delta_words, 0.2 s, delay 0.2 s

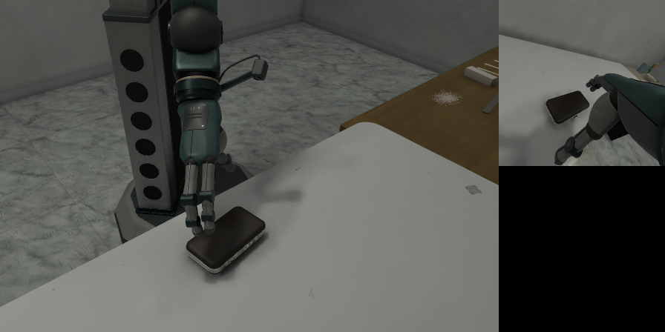R -32 394 436, 21 97 -14, -18 -10 -98, 96, tips 15 -28 114, 21 121 114, 4 121 116. Camera 451, 2 61 79, 100 -3 0

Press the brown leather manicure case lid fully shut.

R right 6 down 1 near 15 tipnear 3 cw 9 tipright 10t500500500i500500500m500500499
